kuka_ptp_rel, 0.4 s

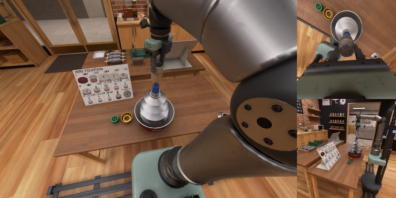R joints -13 -7 -7 95 -1 91 -31, 390 35 458, 0 0 -100, 61 -79 0, 46. Torso joints 444. Base. Camera 8 138 710, 63 -10 -77, -16 -99 0

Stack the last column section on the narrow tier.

PTP_REL {A1 0.03, A2 -0.10, A3 0.00, A4 1.37, A5 -0.01, A6 -1.26, A7 -0.01}
GRIP(36.4)
